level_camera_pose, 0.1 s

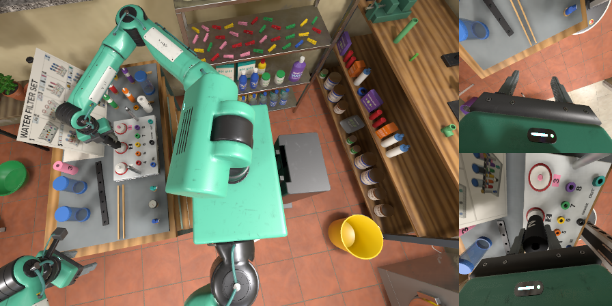R -518 797 323, 0 100 -1, 89 0 45, 40. L -471 707 -119, 1 100 0, 91 -1 -42, 69. Base. Camera 1836, -1 95 31, 100 1 0
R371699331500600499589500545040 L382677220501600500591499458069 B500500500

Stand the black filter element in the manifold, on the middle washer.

R370700331499600500589501545035
